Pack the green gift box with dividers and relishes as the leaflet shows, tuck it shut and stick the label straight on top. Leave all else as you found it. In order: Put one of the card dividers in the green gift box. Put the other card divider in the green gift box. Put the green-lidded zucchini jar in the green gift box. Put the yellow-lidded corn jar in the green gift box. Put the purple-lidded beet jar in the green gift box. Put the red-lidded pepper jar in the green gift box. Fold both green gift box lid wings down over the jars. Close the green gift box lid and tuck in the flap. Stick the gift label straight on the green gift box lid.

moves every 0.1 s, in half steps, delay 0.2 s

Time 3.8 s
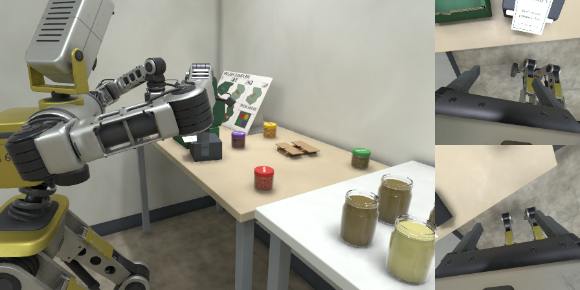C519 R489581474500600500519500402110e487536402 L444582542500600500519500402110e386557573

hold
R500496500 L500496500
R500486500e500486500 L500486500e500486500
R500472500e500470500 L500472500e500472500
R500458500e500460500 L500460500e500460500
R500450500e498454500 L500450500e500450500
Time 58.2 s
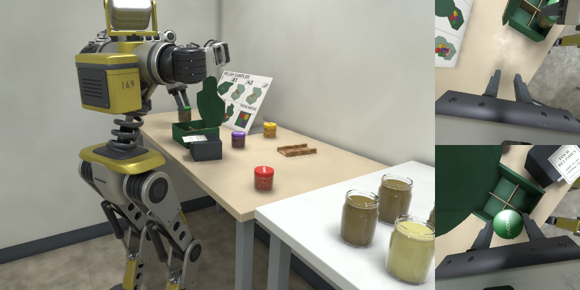C519 R464578595533594491473500404059e500517554 L447556646514598485429500430028e378506617

hold
R500516500
R500546500
R500564500
R500564500e494532501
R500556500e496522499
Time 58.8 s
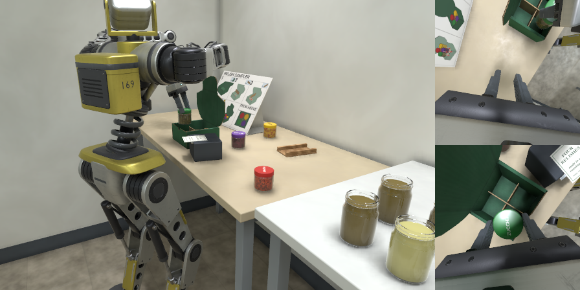C519 R464582595533594491473500404059e500519554 L447556646514598485429500430028e378506617

R500548500502500502500
R500540502
R502530500500500500500
R500516500
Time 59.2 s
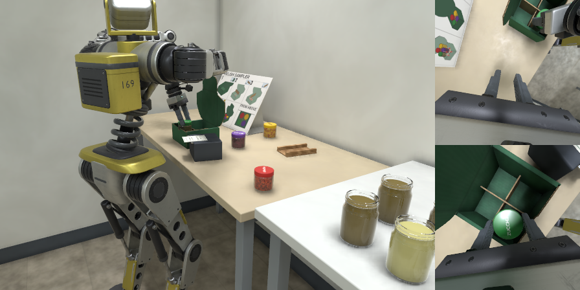C519 R464595595533594491473500404059e498526554 L447556646514598485429500430028e378506617

hold
R500502500500500500510
R500500500500500500505
hold
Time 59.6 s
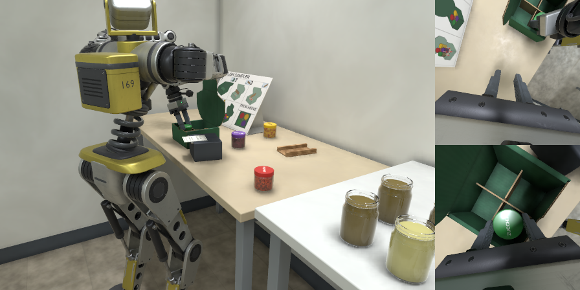C519 R464600596533594491473500404059e498528554 L447556646514598485429500430028e378506617

hold
hold
hold
R500484500
R500464500
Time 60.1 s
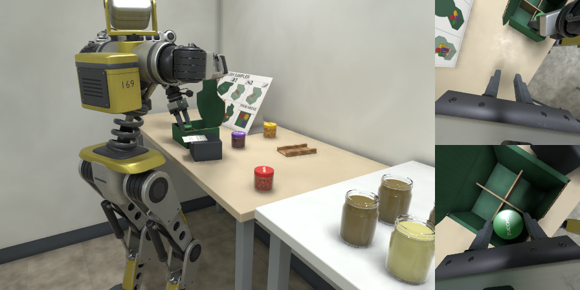C519 R464600596533594491473500404064e498528554 L447556646514598485429500430028e378506617

R500448500
R500434500500498500500
R500416500500494500500e510450499 Le500502500
R500402500500490500503e508438497
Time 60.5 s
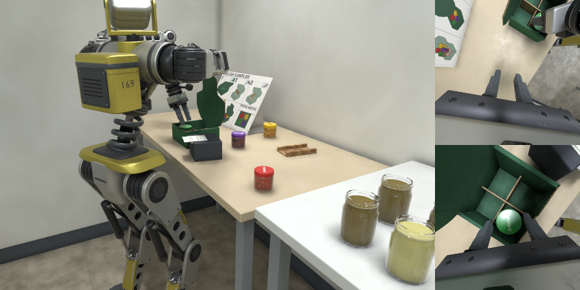C519 R464591596533594491473501404064e499525554 L447556646514598485429500430028e378506617

R500394500500486500500
R502390502500486498500e503436492
R504392501498486498500e494418487
R504396501498486498503e488408481
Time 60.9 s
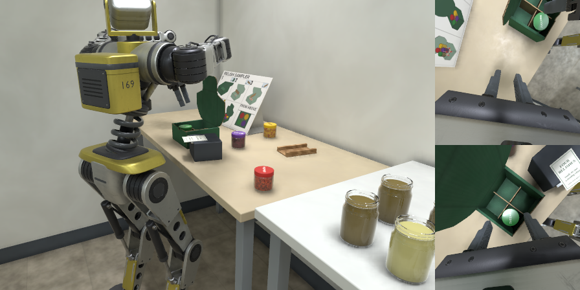C519 R464569596533594495481501402067e501513553 L447556646514598485429500430028e378506617

R512404502500486500500e493414475
R523412505500488500500e502430471
R537424505500488500500e513450474
R547436506500486498503e523460473
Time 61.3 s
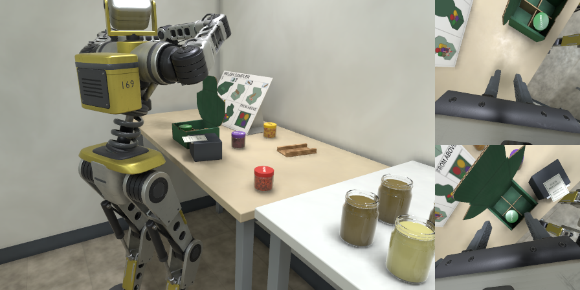C519 R466547596535594498492501400070e500495549 L447556646514598485429500430028e378506617

R561452506500486498500e531470474
R571462507500486500500
R584474510500486500500
R594484510500486498500
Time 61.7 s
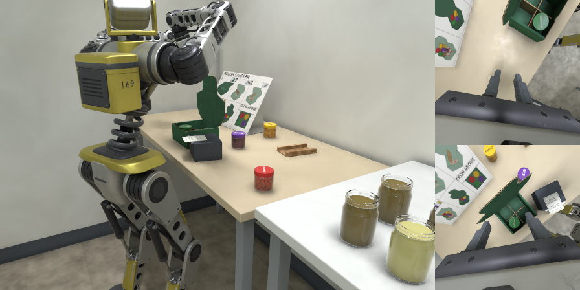C519 R477534597535594501502501400073e504485543 L447556646514598485429500430028e378506617

R600498512500486498500
R602508511500486500504
R600518510500486500500e553514471
R594526510500488498500e543514474
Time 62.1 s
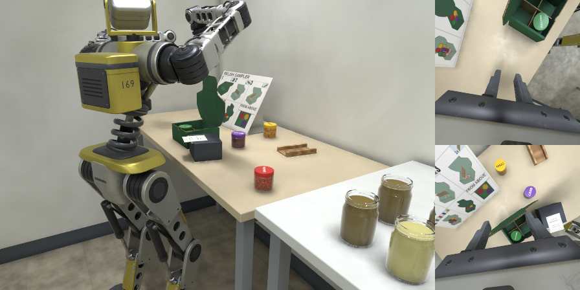C519 R498532600535594505513501401075e516485537 L447556646514598485429500430028e378506617

R588536511500488498500
R584546510500486498503
R580556508500486498500
R573564507500486500500
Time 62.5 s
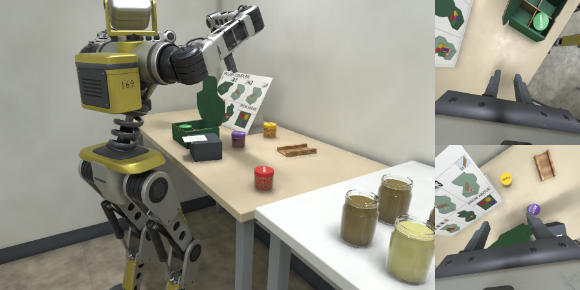C519 R518538602535593508523500403081e527489532 L447556646514598485429500430028e378506617

R567574508502486500500
R564582508502486498503e529540486
R561586506500486498500e523542491
R559588507500488500500e521546491 L500500500
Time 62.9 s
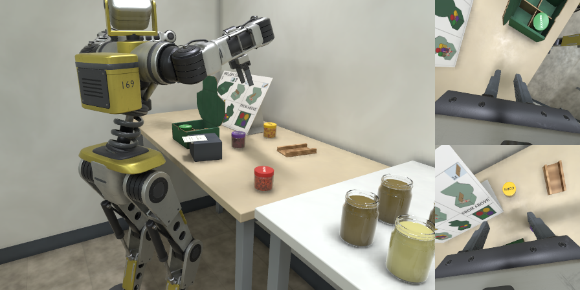C519 R534553604534593513533500406084e535498528 L447556646514598485429500430028e378506617

R559590507500486500500e517548494
R559590507500486500500e513548494
R559588507502486498500
R555582505502488498503
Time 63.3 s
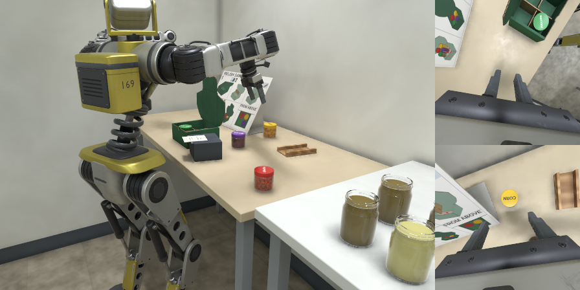C519 R547573605533593515543500410083e539508526 L447556646514598485429500430028e378506617

R534552502
R510516503500498500500
R498498502
hold
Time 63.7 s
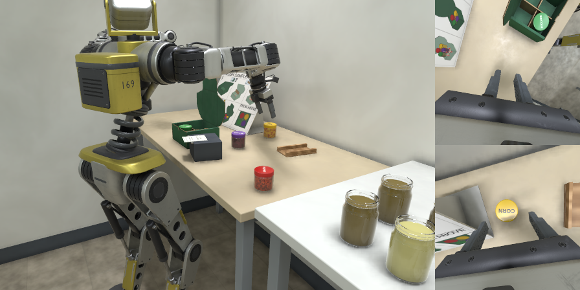C519 R557587606533593518549500413086e541518526 L448556646514598485429500430028e378506617

hold
hold
R513534506
R524566513502500500500
R522568513
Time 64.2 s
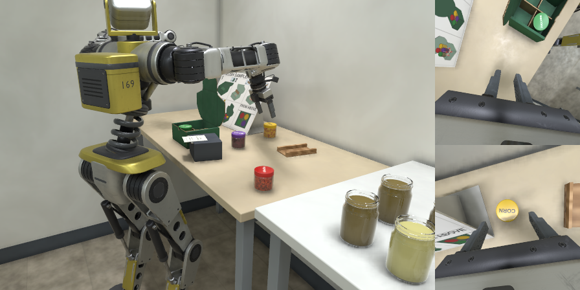C519 R556587606532593518549500413086e541518526 L447556646514598485429500430028e378506617

R515546510
R509524505
hold
hold
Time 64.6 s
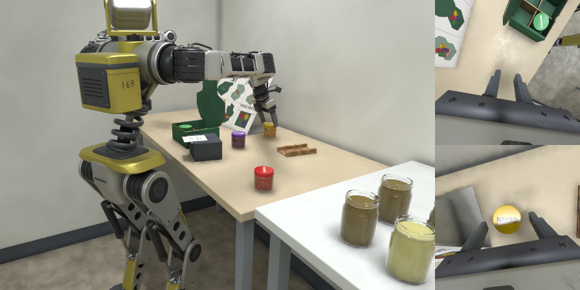C519 R561599609532593519549500413086e538526530 L447556646514598485429500430028e378506617

R500498500500498500460
R500498500500500500460
R500500502500500500460
hold
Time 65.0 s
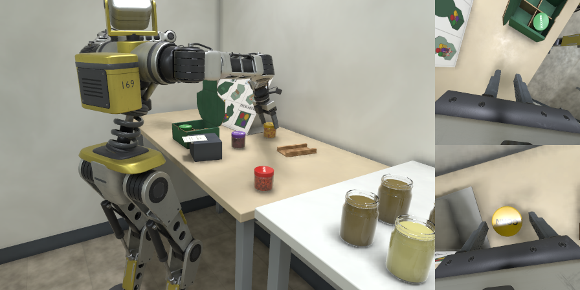C519 R561600609532593519550500413084e538527530 L447556646514598485429500430028e378506617

R500500500
hold
hold
R500462500e506474497
R500426496e514450486
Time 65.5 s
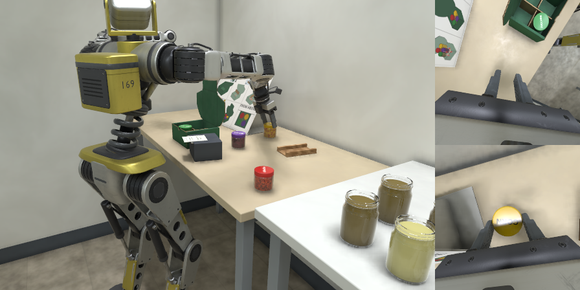C519 R561600609532593519550500413059e538527530 L447556646514598485429500430028e378506617

R499414478500504500500
R497426456500508500500
R497438430500512500500
R495450410500514500500
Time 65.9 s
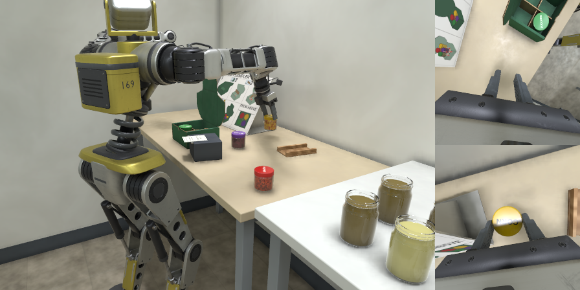C519 R561588607533593518549500413059e540519527 L447556646514598485429500430028e378506617

R492458402500514500500e538462415
R488460407500514500500e529466422
R477464414500516500500e520472431
R466470420498516502500
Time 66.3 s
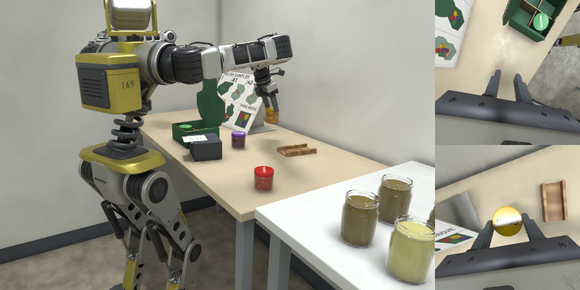C519 R560577589534593516541501409059e549510511 L448556646514598485429500430028e378506617

R453474427498516502500
R439474435498516500500
R424478443500516500500
R411482449500516500500e496480499
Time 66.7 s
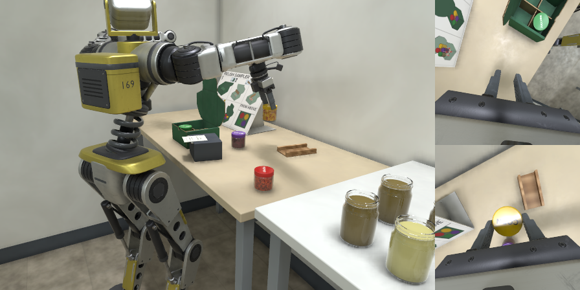C519 R553570572535593512530501405059e553506497 L447556646514598485429500430028e378506617

R402486454500518500500e490476519
R394490459498518500500e487480538
R393490465498516500500e480482553
R393492467500516500500e473478562
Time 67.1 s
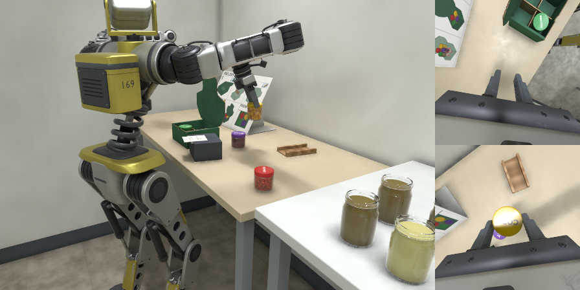C519 R534566560537593508518501402059e552502496 L448556646514598485429500430028e378506617

R396494475500516500500e467478571
R401498482500516500500e459482578
R411502497500516502500e455490578
R423506512500516502500e453494574
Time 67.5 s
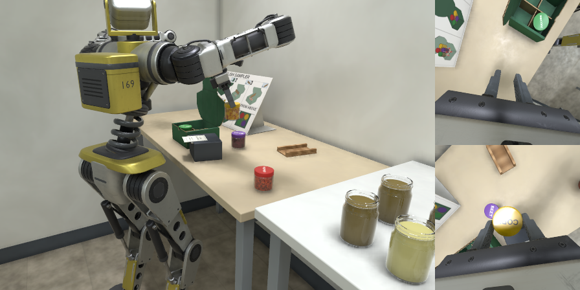C519 R512564553538593503506501400059e547497509 L447556646514598485429500430028e378506617

R437512528498516500500
R447516543500516500500
R461520559500514502500
R473524572500514502500
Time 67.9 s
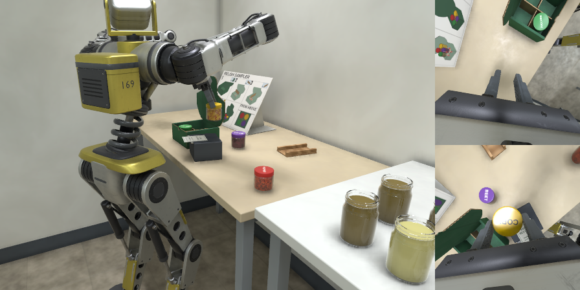C519 R495566556538593498494500400059e536496525 L447556646514598485429500430028e378506617

R482530585500514500500
R488532596502514500500
R490534600502514500500
R490532594502512500500
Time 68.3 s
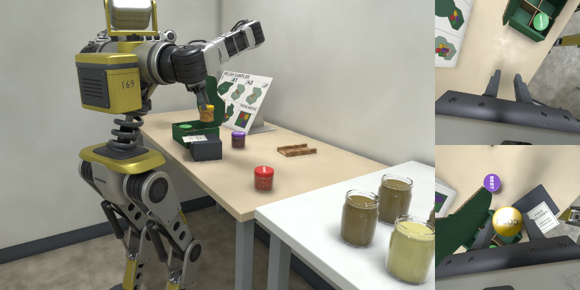C519 R488571571536593493482500402059e527501537 L447556646514598485429500430028e378506617

R493518559502508500500
R499504522
R502500502
hold
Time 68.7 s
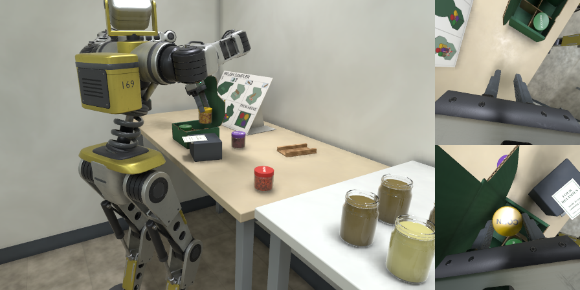C519 R486578589536593490473500404059e517508546 L447556646514598485429500430028e378506617

R502504500
R500530500e495508505
R500558500
R500566500
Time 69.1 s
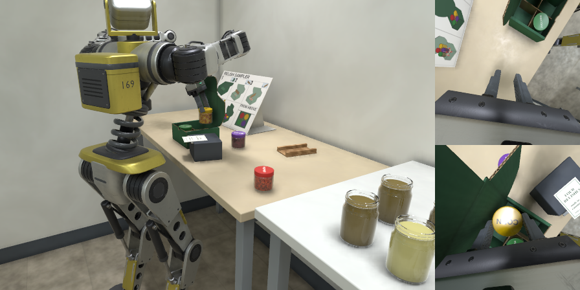C519 R486578589536593491473500404059e517508546 L447556646514598485429500430028e378506617

R502560500500500498500
R502552500
R500544498
R500534500
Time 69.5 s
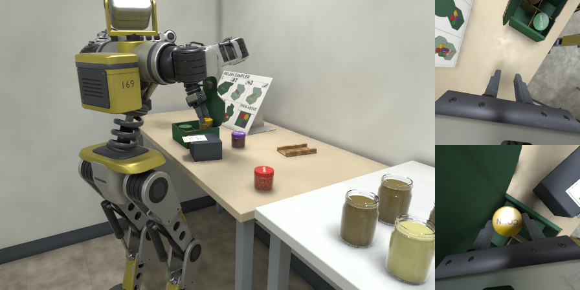C519 R487591589536593490473500404059e515515548 L447556646514598485429500430028e378506617

R500522500
R500510500
R500504498498500500510
R498502498498500500505
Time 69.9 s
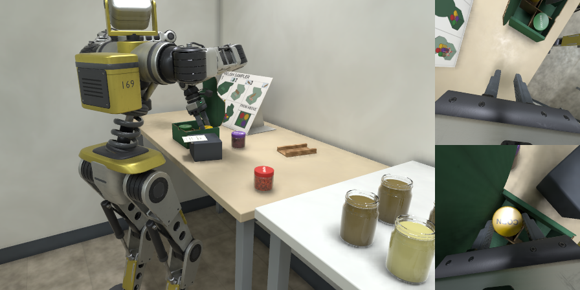C519 R487599589537593490473500404059e515520548 L447556646514598485429500430028e378506617

hold
hold
hold
hold
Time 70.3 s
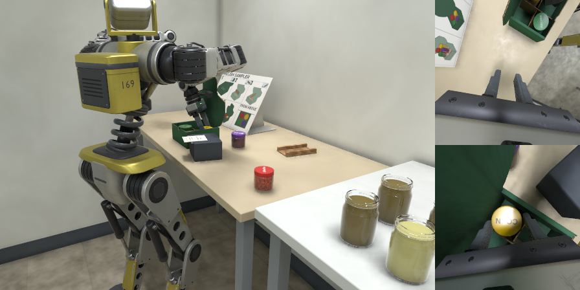C519 R486600589537592490473500404064e514520549 L447556646514598485429500430028e378506617

R502482500
R502464500
R500450498e505464495
R499448490500498502503
R503464459500490504500
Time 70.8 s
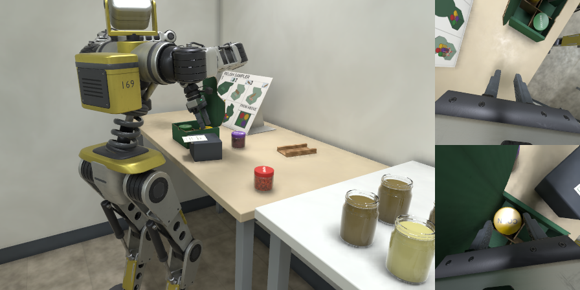C519 R487595589537593490473500404064e515518548 L447556646514598485429500430028e378506617

R508484422499482508500
R510496402497478510500
R509500396497476510504
R516502399497474510500e562486444
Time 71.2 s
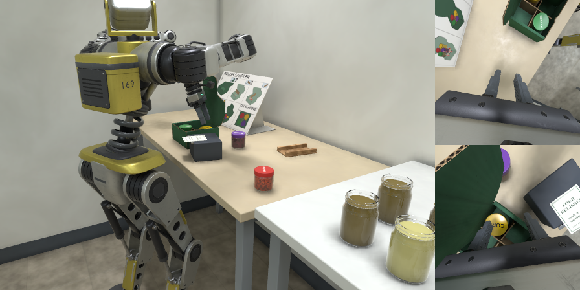C519 R488588577533594493483499402067e522511543 L447556646514598485429500430028e378506617

R525502406497474510500e559484438
R536500419495476511500
R546500432495476511504
R560498446497476510500
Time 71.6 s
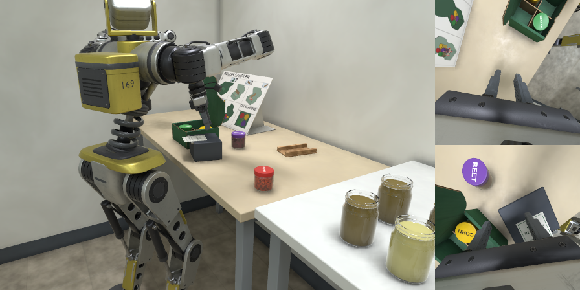C519 R492588556527596498502497400071e536508531 L447556646514598485429500430028e378506617

R573498459497476510500
R587498473495476511500
R595496486497474510505
R591496501497474510500e520500405
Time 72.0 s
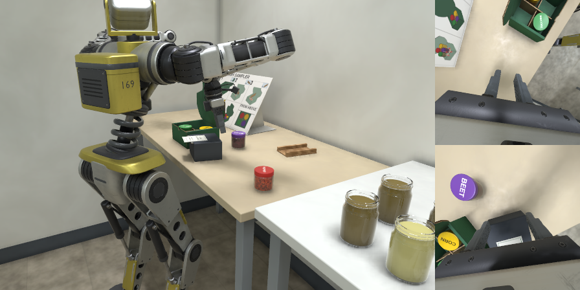C519 R506588545519598500521496402075e549508510 L447556646514598485429500430028e378506617

R579496516497474510500e509500440
R557496535497474510500e502500482
R536496548497476508504
R510496565499476508500
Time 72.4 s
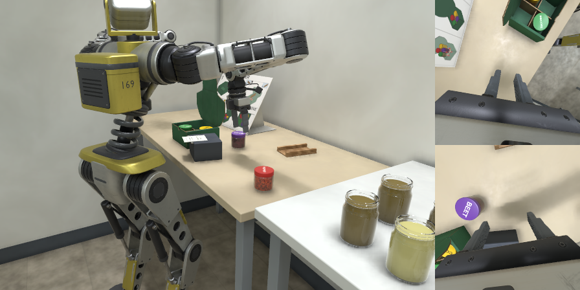C519 R524587547511599501539497408080e554508489 L447556646514598485429500430028e378506617

R490496580499476508500
R477496592497476508500
R473496592499478510500
R481498559501486506500
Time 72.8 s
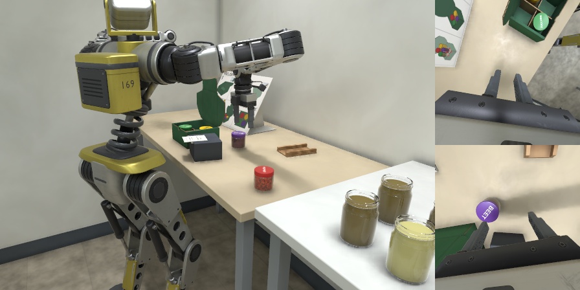C519 R526586562504600501555499417084e553509497 L447556646514598485429500430028e378506617

R492500519500496502503
hold
R502500500
hold
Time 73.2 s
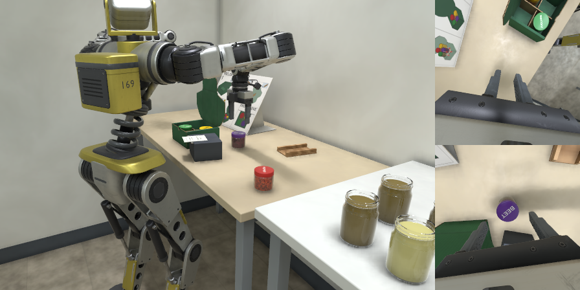C519 R522586572500600500562500422087e550510509 L447556646514598485429500430028e378506617

hold
hold
R498538498e499508506
R498574498
R498574498
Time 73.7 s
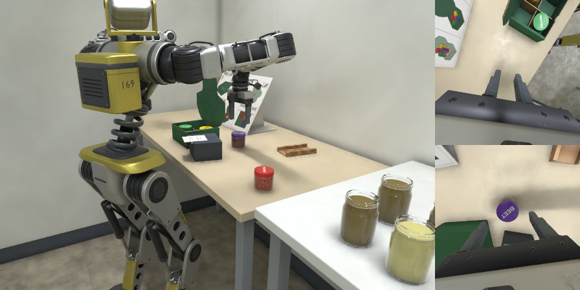C519 R522586572500600500562500422087e550510509 L447556646514598485429500430028e378506617

R498550498
R498526498
hold
hold
